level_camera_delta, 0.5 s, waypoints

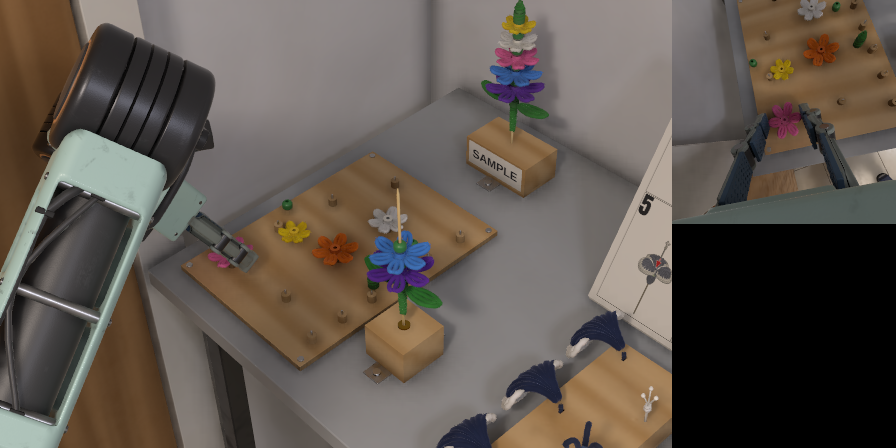R -179 881 970, 39 85 34, 66 0 -75, 48. Base. Camera 919, -4 66 75, 100 6 0

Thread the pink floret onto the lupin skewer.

R523435476500499500499
